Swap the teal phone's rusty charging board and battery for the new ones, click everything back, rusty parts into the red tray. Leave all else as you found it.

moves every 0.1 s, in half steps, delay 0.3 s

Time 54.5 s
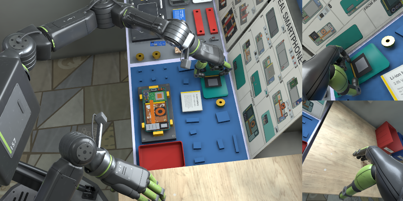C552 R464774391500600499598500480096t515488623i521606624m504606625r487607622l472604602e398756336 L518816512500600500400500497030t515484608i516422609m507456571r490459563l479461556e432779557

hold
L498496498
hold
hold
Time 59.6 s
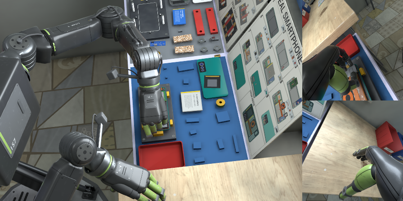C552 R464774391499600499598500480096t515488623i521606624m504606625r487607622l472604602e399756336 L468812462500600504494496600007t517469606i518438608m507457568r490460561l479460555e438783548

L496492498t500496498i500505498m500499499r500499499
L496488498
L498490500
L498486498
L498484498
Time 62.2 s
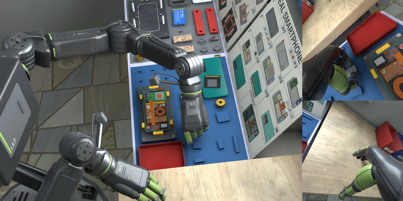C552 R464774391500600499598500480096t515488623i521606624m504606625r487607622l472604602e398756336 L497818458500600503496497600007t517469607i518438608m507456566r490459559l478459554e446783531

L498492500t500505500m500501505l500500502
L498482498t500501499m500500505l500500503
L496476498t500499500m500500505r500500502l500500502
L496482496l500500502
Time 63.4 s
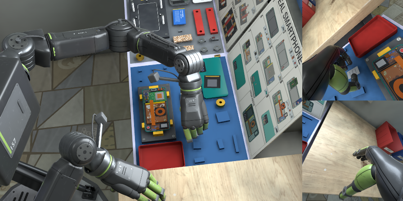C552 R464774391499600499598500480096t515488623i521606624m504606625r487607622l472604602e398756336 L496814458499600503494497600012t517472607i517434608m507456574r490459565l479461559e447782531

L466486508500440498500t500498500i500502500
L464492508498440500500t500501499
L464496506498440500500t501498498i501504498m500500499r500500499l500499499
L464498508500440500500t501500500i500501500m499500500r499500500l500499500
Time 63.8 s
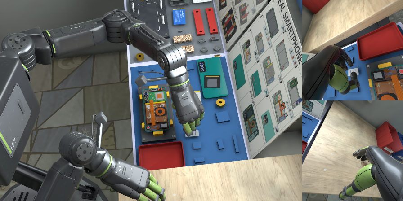C552 R464774391500600499598500480096t515488623i521606624m504606625r487607622l472604602e398756336 L492808459499600503459497591007t517469607i518438608m507456574r490460566l479461560e444778538

L462498508500438500500t500497499i500503499m500500499r500500499l500500499
L462500508500438500500t500499501i500498501m500500501r500500501l500500501
L464502506500440500500
L464504506500440500500t500500501
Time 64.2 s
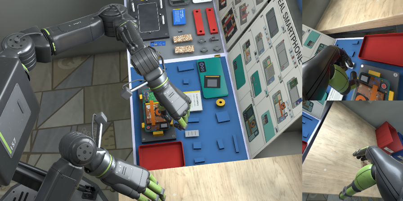C552 R464774391500600499598500480096t515488623i521606624m504606625r487607622l472604602e398756336 L486807461499600502426498568004t518468605i518441607m506456573r490460565l479461559e441777544

L462504506500438500500
L462504506500440500500e513500473
L466508506500446500500e511494479
L472512503500456500500e509482482
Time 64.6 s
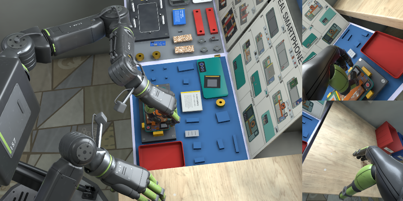C552 R464774391499600499598500480096t515488623i521606624m504606625r487607622l472604602e398756336 L477808463499600500402499521004t518467607i518439608m506456574r490460566l478461560e442777542

L484508501502476500500
L492502498502492502500
hold
hold
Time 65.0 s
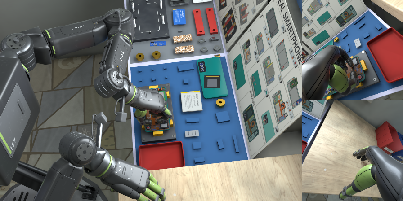C552 R464774391500600499598500480096t515488623i521606624m504606625r487607622l472604602e399756336 L471809465501600499401500485004t518467607i518439608m506456574r490460566l478461560e446775536

L498508500e493500518
L496514500e493496518
L496514500e493496518
L498512498e495496514
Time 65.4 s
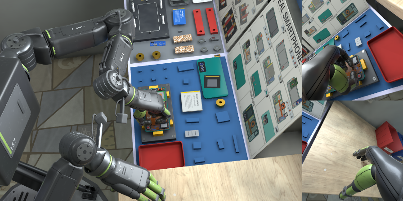C552 R464774391500600499598500480096t515488623i521606624m504606625r487607622l472604602e399756336 L471810465500600500401500483004t518467607i518439608m506456574r490460566l478461560e446775535

L498506498e495496514
Li499499501e495502512
hold
hold
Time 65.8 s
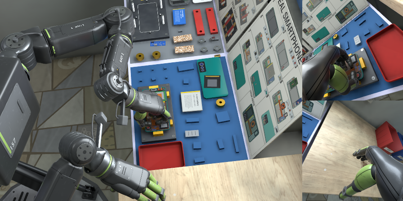C552 R464774391500600499598500480096t515488623i521606624m504606625r487607622l472604602e398756336 L471812465500600500401500483004t518467607i519440607m506456574r490460566l478461560e446773536

Lt500495500i500504501
hold
hold
L498504498t500502499i501505500
Lt500501498i500502499l500500499
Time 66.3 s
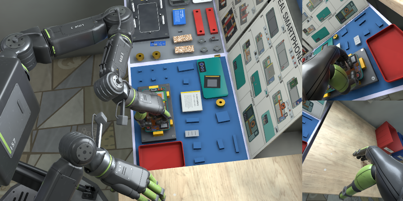C552 R464774391500600499598500480096t515488623i521606624m504606625r487607622l472604602e399756336 L471812465500600500401500483002t518465607i518441608m506456574r490460566l478461560e446773536

Lt500497497i500503498m500500497r500500497l500500498
Lt501495497i501503498l501500497
L496500498m500500497r500500497
L496498498t501494498i501504498m500500497r500500497l501499497
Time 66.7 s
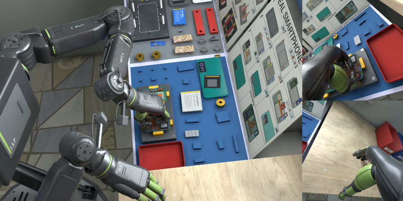C552 R464774392500600499598500480096t515488623i521606624m504606625r487607622l472604602e399756336 L471812465500600500401500483001t518466606i519444607m506456574r490460566l478461560e446773536

L496496496m500500497r500500497
Li500505498m500500497r500500497l500500498
Lm500500497r500500497l500500498
L498500498
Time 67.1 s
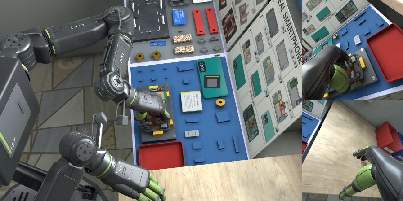C552 R464774392499600499598500480096t515488623i521606624m504606625r487607622l472604602e399756336 L471812465500600500401500483000t518465606i519444607m507456570r490460562l479460556e446773536

Lm500500497r500499497l500499498
hold
L498498498m500500497l500499498
L498496498m500499498r499499499
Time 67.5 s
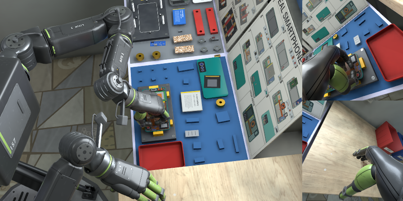C552 R464774391500600499598500480096t515488623i521606624m504606625r487607622l472604602e399756336 L471812465500600500401500483000t518465606i518443608m507456566r490460559l479460553e446773536

L498494498
L498494498e495492514
L498494498r500498499e495484516
L498494498e495482516
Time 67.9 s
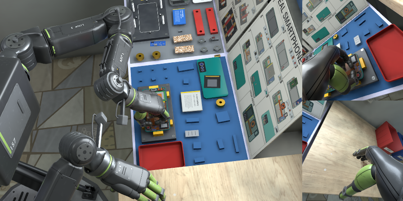C552 R464774391500600499598500480096t515488623i521606624m504606625r487607622l472604602e399756336 L471812465499600500401499483000t518465606i518443608m507455563r490459556l478459551e446773536

L496492498e497484512
L496486498
L498484498
L500486498
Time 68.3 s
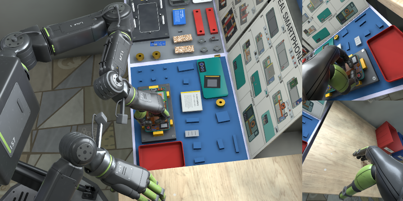C552 R464774391500600499598500480096t515488623i521606624m504606625r487607622l472604602e398756335 L471810465500600500401500483000t518465606i518443608m507455563r490457556l478458551e446769536

hold
hold
hold
L517496485
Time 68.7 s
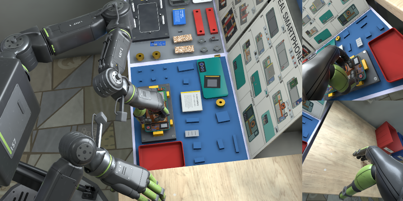C552 R464774391500600499598500480096t515488623i521606624m504606625r487607622l472604602e399756336 L471808465500600500401500483000t518465606i518444608m507455563r490457556l478458551e446767536

L543494472500498500500
L566490459
L580490452500498500500
L588492448500496498500e514492451
L590496446500496498500e513492441
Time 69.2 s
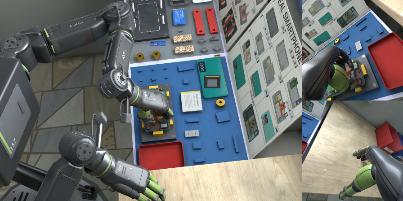C552 R464774391500600499598500480096t515488623i521606624m504606625r487607622l472604602e399756336 L475807462499600500402499483000t518465606i518444608m507455563r490457556l478458551e447767533

L590502446500496498500e511502437
L588510448e509508432
L580524452498496498500t499495498i501506497e505514434
L566540461e501520444
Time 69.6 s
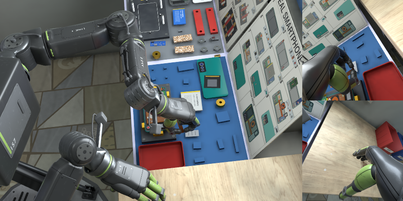C552 R464774391500600499598500480096t515488623i521606624m504606625r487607622l472604602e399756336 L495806451498600500402499480000t519465606i518444608m507455563r490457556l478458551e451765519

L541548476500498496500e500524464
L518548489e499528488
L504536496e500520502
L498520498
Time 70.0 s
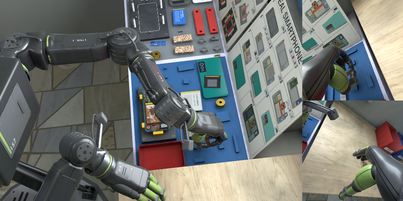C552 R464774391500600499598500480096t515488623i521606624m504606625r487607622l472604602e399756336 L512811441498600500402498478000t518465607i519444608m507455563r490457556l478458551e452767503

hold
hold
hold
Lt500497498i501503498
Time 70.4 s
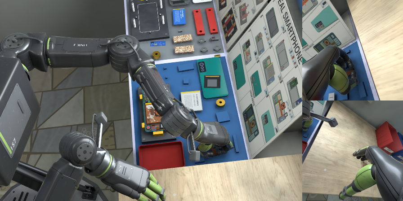C552 R464774391500600499598500480096t515488623i521606624m504606625r487607622l472604602e399756336 L515819440499600500403499478000t518465607i519444608m507455563r490457556l478458551e452771501

L498502498t500500501i500501500
Lt500502500i500498500
Lt500504501i499496500
Lt500504500
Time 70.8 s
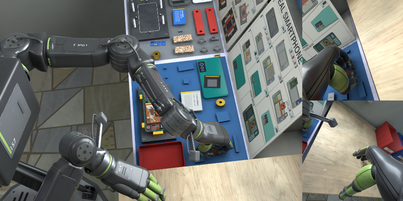C552 R464774391500600499598500480096t515488623i521606624m504606625r487607622l472604602e399756336 L515819440500600500403500477001t518465607i519444608m507455563r490457556l478458551e452771501

Lt500503500
Lt500503500
hold
hold
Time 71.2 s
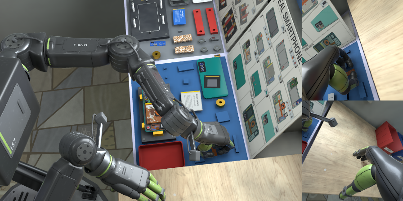C552 R464774391500600499598500480096t515488623i521606624m504606625r487607622l472604602e399756336 L515819440499600500403499477005t517467607i518440608m507455563r490457556l478458551e452771501

hold
Lt501502501
L496498498
L496490498
L498480498
L500480498t500499500i500499500m500501502r500501502l500501501
L498490498t500497500m500501506r500502504
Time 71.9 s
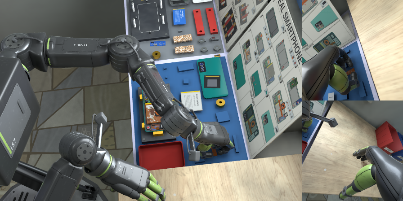C552 R464774391500600499598500480096t515488623i521606624m504606625r487607622l472604602e399756336 L515819440499600500403499478007t518469607i518440608m507455563r490457556l478458551e452771501

Lt499497499r500503505l501502505
Lm500500506r500501506l501501504
Lm500500506
Lr500499503l500500502
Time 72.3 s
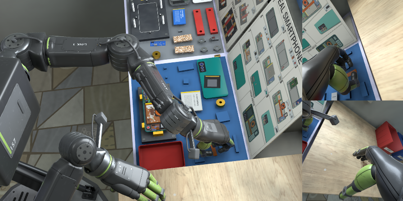C552 R464774391500600499598500480096t515488623i521606624m504606625r487607622l472604602e399756336 L515816440500600500403499478006t518469607i518439608m507456565r490458558l478459552e452769501

L498496500t500506500i499494500r500500502
L496476500t499517502i498482501r500500502l500500502
L490456504500502500500t497518506i497480506
L469452521500504500500t497514505r500501501l500500502
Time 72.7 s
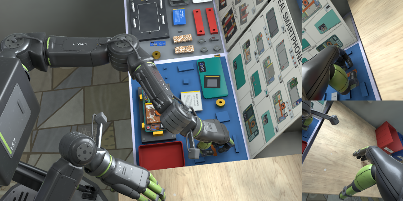C552 R464774391500600499598500480096t515488623i521606624m504606625r487607622l472604602e399756336 L515816440500600500403500478005t517467606i518439608m507456573r490459564l478461557e452769501

L448460540500506500500t498507503
L432474555500508500500l501500501
L425486559500508500500e488498595
L423494562500508502500t501501501e482496593
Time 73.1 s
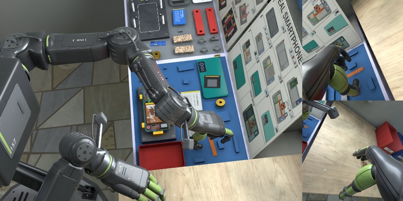C552 R464774391500600499598500480096t515488623i521606624m504606625r487607622l472604602e399756336 L510807443500600500402500480034t515486612i515418614m507456574r490460566l478461559e452766505

L421498562502508502500t501500500
L421504562502508502500
L423508560500508502500
L425508557500508502500
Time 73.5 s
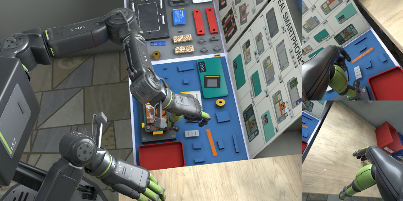C552 R464774391499600499598500480096t515488623i521606624m504606625r487607622l472604602e399756336 L495804457500600499401500486037t515489613i515418614m507456574r490460566l479461559e450765524

L430508553500508502500
L448512540
L465514524502502502500e476504539
L482510509
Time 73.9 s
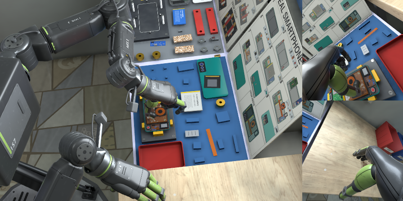C552 R464774392500600499598500480096t515488623i521606624m504606625r487607622l472604602e399756336 L478806470500600499400500492036t515488612i515418614m507456574r490460566l479461559e444767541

hold
hold
hold
L498510498
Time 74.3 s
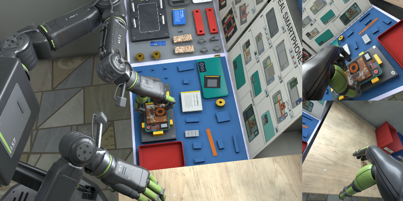C552 R464774391500600499598500480096t515488623i521606624m504606625r487607622l472604602e398756336 L472808475500600500400500493036t515488612i515418614m507456574r490460566l479461559e439767548

L496518498500502500500
L496520498
L498514498
L498508498
hold
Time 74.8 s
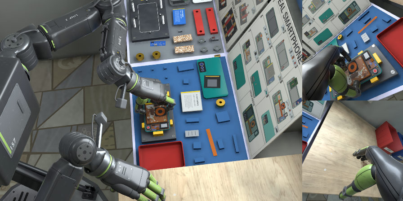C552 R464774391500600499598500480096t515488623i521606624m504606625r487607622l472604602e398756336 L472810475499600500400499494036t515488612i515418614m507456574r490460566l479461559e439768549

hold
Lt500495499i501506499r500500499l500500499
Lm500500498r500499498
L496504498l500500498
L496500498m500500498r500500498
L496498498
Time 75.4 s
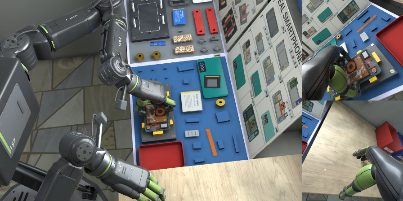C552 R464774391500600499598500480096t515488623i521606624m504606625r487607622l472604602e399756336 L472811475500600500400500494036t515488612i515418613m507456573r490459565l479460559e439769549

Lm500500499r500500499l500500499
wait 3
Lt500495499i500506499m500500499r500500499
Li501507499l500500499
Lt500494499m500500499
Lt500493499i501508498m500500499r500499499
Lt500492499i501509498m500500498
L498500498t500491499i501510498r500499499l501499499
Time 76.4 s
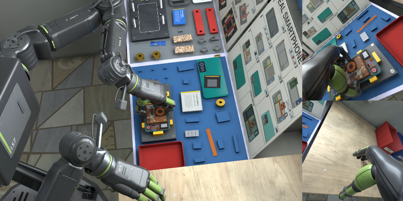C552 R464774391500600499598500480096t515488623i521606624m504606625r487607622l472604602e398756336 L472811475500600500400500494034t515486611i515419613m507456569r490459562l478460556e439769549

Li501511498r500500499
Lt501490498i502512497m500500499
hold
Lt501488498i502513497m500500499r499500499l500500499
hold
Lt500486497i501515496m500500499r500499498l500500499
hold
L498498498t501485497i502516496m500500499l500500499
hold
L498496498t501483496i503518495m500499498r500500499l500499499
hold
L498494498t501482496i503519495r500499499
hold
L496492496t501480495i503521494m500500499r499499499l500500499
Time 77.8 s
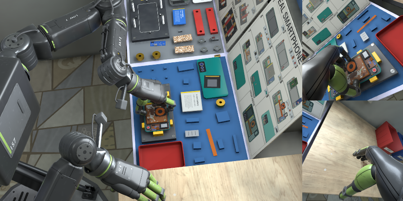C552 R464774391499600499598500480096t515488623i521606624m504606625r487607622l472604602e398756336 L472811475499600500400499494034t516486612i515419613m507455565r490458558l478459553e439769549

L496492496
L498492498
L498494498
L498494498
L496490498
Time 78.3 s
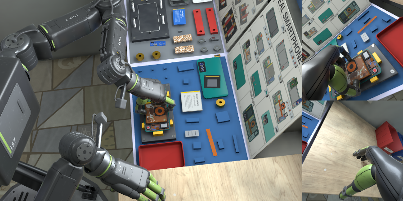C552 R464774391500600499598500480096t515488623i521606624m504606625r487607622l472604602e398756336 L472810475500600500400500494034t516486612i517419613m507455564r490457557l478458552e439769549

L496482498
L498478498
L498486498
L498494498
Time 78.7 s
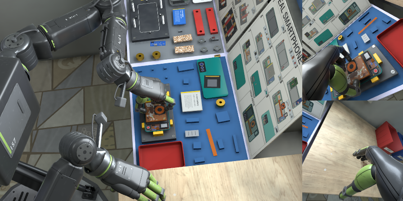C552 R464774391500600499598500480096t515488623i521606624m504606625r487607622l472604602e398756336 L472808475499600500400499494034t516486612i517419613m507455564r489457557l478459552e439768549

hold
hold
L499494478
L500488454
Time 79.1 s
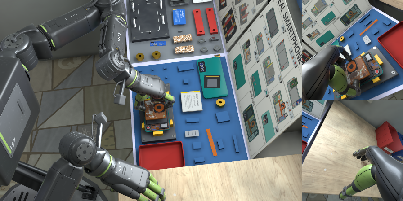C552 R464774391500600499598500480096t515488623i521606624m504606625r487607622l472604602e398756336 L472805475499600500400499494034t516486612i517419613m507455564r489457557l478459552e439767548

L501486428e530486445
L502490410500498500500
L502496402
L502502402
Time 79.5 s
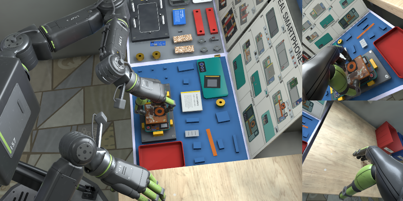C552 R464774391500600499598500480096t515488623i521606624m504606625r487607622l472604602e398756336 L473804469499600500400499494034t516486612i517419613m507455564r489457557l478459552e442766544

L502512408t502479494m500500499r500500499l501500499
L502520418
L499528444
L499530470
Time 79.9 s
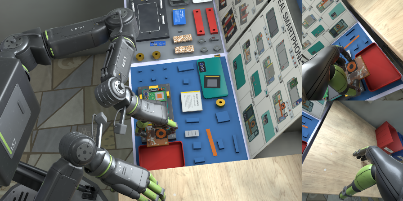C552 R464774391500600499598500480096t515488623i521606624m504606625r487607622l472604602e399756336 L473804448499600500400499493034t516486612i517419613m507455563r489457557l478459552e450764523

L498520490
hold
hold
L498498498
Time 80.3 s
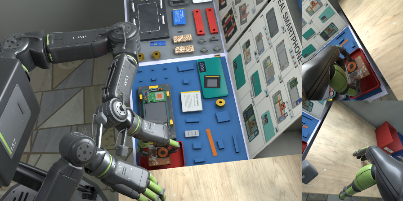C552 R464774391500600499598500480096t515488623i521606624m504606625r487607622l472604602e399756336 L474810437499600500400499493034t516486612i517419613m507455563r490457556l478459551e452767511

L498502498
L498518498e499504512
L498532500
L498528500
L498518498
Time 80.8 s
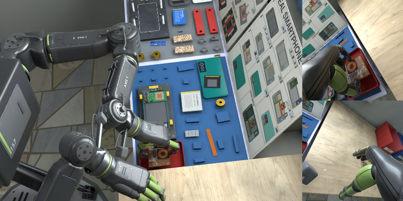C552 R464774391500600499598500480096t515488623i521606624m504606625r487607622l472604602e399756336 L474811437499600500400499493034t516486612i517419613m507455563r490457556l478459551e452768511

L498508498
hold
hold
Lt501489498i501511497
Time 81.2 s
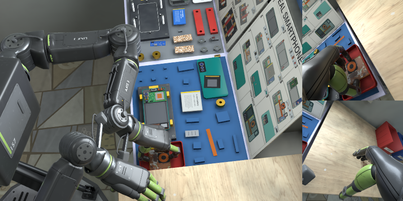C552 R464774391499600499598500480096t515488623i521606624m504606625r487607622l472604602e399756336 L474816438499600500400499493034t516486612i517419613m507455563r490457556l478459551e452770511

Lt499500500i500501500
Lt499500500i500500501
L498498498t500500501
L498496498t501500500
L498494498
L498490498t500501500i500500499m500501504r500501502l500501502
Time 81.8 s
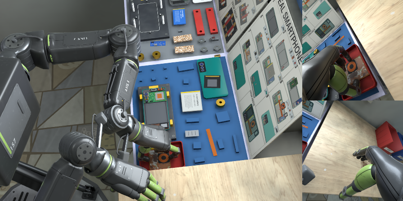C552 R464774391500600499598500480096t515488623i521606624m504606625r487607622l472604602e399756336 L474816438499600500400499493034t516486612i517419614m507455563r490457556l478459551e452770511

L498484498t499501500i499499499m500502507r500500504l500502505
L498480498t499502500m500502507r500501503l500501504
L498474498m499500506r501503504
L500470506500502500500t499501500m499499505r500502504l501500502
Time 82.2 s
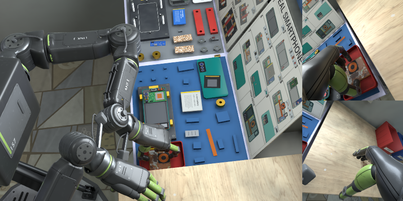C552 R464774391500600499598500480096t515488623i521606624m504606625r487607622l472604602e399756336 L474814438499600500400499493034t516487612i517419613m507456565r490458557l478459552e452769511

L509468522m500499503r500501504
L520474543r500500502l500500502
L531484565500502498500m500500501r500500502l500500502
L538490578r500500502e480496591
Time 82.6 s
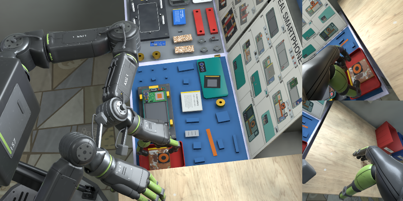C552 R464774391500600499598500480096t515488623i521606624m504606625r487607622l472604602e399756336 L474808439499600500400499494036t515488612i516418613m506457573r490460563l478460556e452767512

L542492584500502500500e474498593
L540494582l501500501e472504583
L540500582502502500500e468508582
L542504582500504498500l500501501e465508574
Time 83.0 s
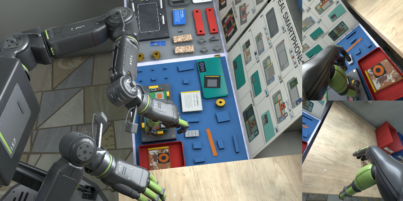C552 R464774392500600499598500480096t515488623i521606624m504606625r487607622l472604602e399756336 L482805454500600500400500495036t515488612i516418613m506457574r490460565l478460558e450765525

L542506582e463510570
L538510578500502500500
L533518571
L526524553500502498500
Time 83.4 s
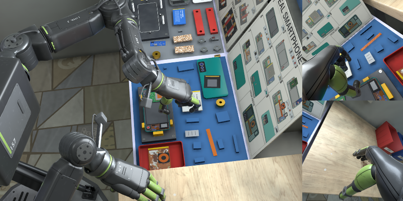C552 R464774391500600499598500480096t515488623i521606624m504606625r487607622l472604602e398756336 L492805473500600500400500498036t515488612i516418613m506457574r490460566l479461559e443766542

L513528529
L504524510
L500512500
hold
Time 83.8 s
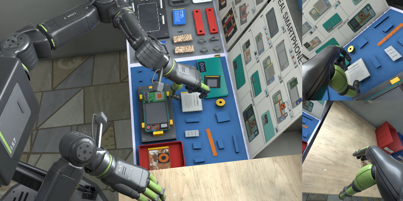C552 R464774392500600499598500480096t515488623i521606624m504606625r487607622l472604602e398756336 L499810486500600499400500499036t515488612i516418613m506457574r490460566l478461560e437768552

hold
hold
L498508498
L498518498502502500500
L498518498
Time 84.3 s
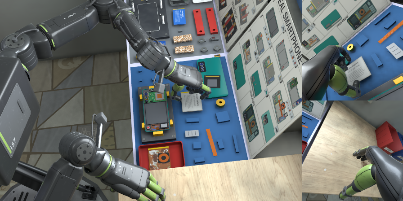C552 R464774391500600499598500480096t515488623i521606624m504606625r487607622l472604602e398756335 L499812487500600499400500499036t515488612i516418613m506457574r490460566l478461560e436770553

L498514498
hold
L496504498
Li499500500
